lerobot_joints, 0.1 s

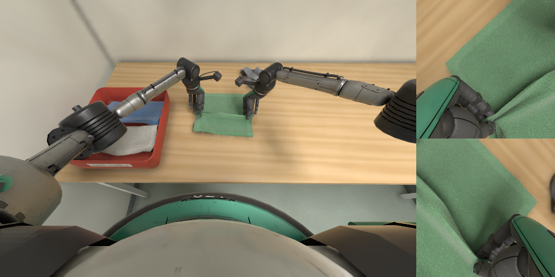R joints 76 40 -95 78 78 -62 34, 512 -184 836, -47 0 -88, 87 13 -47, 2, tips 15 34 126, 22 50 125, 3 52 126, -12 47 122, -27 49 110. L joints 59 13 -63 59 50 -77 33, 542 38 836, -46 -1 -89, -88 14 46, 0, tips 14 -38 125, 21 -54 126, 4 -50 125, -13 -47 121, -28 -49 109. Torso joints 316. Base. Head 0 57. Camera 93 0 1355, 49 0 -87, 0 -100 0
{"right_j1.pos": 76.2, "right_j2.pos": 40.2, "right_j3.pos": -95.2, "right_j4.pos": 77.6, "right_j5.pos": 78.1, "right_j6.pos": -62.0, "right_j7.pos": 34.3, "right_grip.pos": 2, "right_thumb_x.pos": 15.5, "right_thumb_y.pos": 33.8, "right_thumb_z.pos": 125.7, "right_index_x.pos": 22.3, "right_index_y.pos": 49.5, "right_index_z.pos": 125.4, "right_middle_x.pos": 3.2, "right_middle_y.pos": 52.2, "right_middle_z.pos": 126.2, "right_ring_x.pos": -12.3, "right_ring_y.pos": 46.6, "right_ring_z.pos": 121.8, "right_little_x.pos": -27.1, "right_little_y.pos": 48.7, "right_little_z.pos": 109.5, "left_j1.pos": 59.3, "left_j2.pos": 12.5, "left_j3.pos": -62.6, "left_j4.pos": 59.5, "left_j5.pos": 50.5, "left_j6.pos": -77.3, "left_j7.pos": 33.2, "left_grip.pos": 0, "left_thumb_x.pos": 14.1, "left_thumb_y.pos": -37.8, "left_thumb_z.pos": 124.8, "left_index_x.pos": 20.6, "left_index_y.pos": -53.8, "left_index_z.pos": 126.1, "left_middle_x.pos": 4.3, "left_middle_y.pos": -50.1, "left_middle_z.pos": 125.4, "left_ring_x.pos": -12.8, "left_ring_y.pos": -47.2, "left_ring_z.pos": 121.2, "left_little_x.pos": -27.9, "left_little_y.pos": -49.3, "left_little_z.pos": 109.3, "t1.pos": 316.2, "forward.pos": 0.0, "left.pos": 0.0, "turn_left.pos": 0.0, "pan.pos": 0.0, "tilt.pos": 57.2}

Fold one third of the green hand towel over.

{"right_j1.pos": 76.2, "right_j2.pos": 40.9, "right_j3.pos": -95.3, "right_j4.pos": 78.8, "right_j5.pos": 77.0, "right_j6.pos": -61.2, "right_j7.pos": 35.2, "right_grip.pos": 0, "right_thumb_x.pos": 15.5, "right_thumb_y.pos": 43.8, "right_thumb_z.pos": 122.7, "right_index_x.pos": 21.3, "right_index_y.pos": 49.5, "right_index_z.pos": 125.4, "right_middle_x.pos": 4.2, "right_middle_y.pos": 54.2, "right_middle_z.pos": 125.2, "right_ring_x.pos": -13.2, "right_ring_y.pos": 54.6, "right_ring_z.pos": 122.8, "right_little_x.pos": -28.1, "right_little_y.pos": 53.7, "right_little_z.pos": 110.5, "left_j1.pos": 59.0, "left_j2.pos": 13.2, "left_j3.pos": -62.7, "left_j4.pos": 60.7, "left_j5.pos": 49.8, "left_j6.pos": -76.8, "left_j7.pos": 33.7, "left_grip.pos": 0, "left_thumb_x.pos": 16.1, "left_thumb_y.pos": -43.8, "left_thumb_z.pos": 122.8, "left_index_x.pos": 20.6, "left_index_y.pos": -51.8, "left_index_z.pos": 125.1, "left_middle_x.pos": 4.3, "left_middle_y.pos": -54.1, "left_middle_z.pos": 125.4, "left_ring_x.pos": -13.8, "left_ring_y.pos": -54.2, "left_ring_z.pos": 123.2, "left_little_x.pos": -29.9, "left_little_y.pos": -55.3, "left_little_z.pos": 110.3, "t1.pos": 316.2, "forward.pos": -0.1, "left.pos": 0.0, "turn_left.pos": 0.0, "pan.pos": 0.0, "tilt.pos": 57.2}
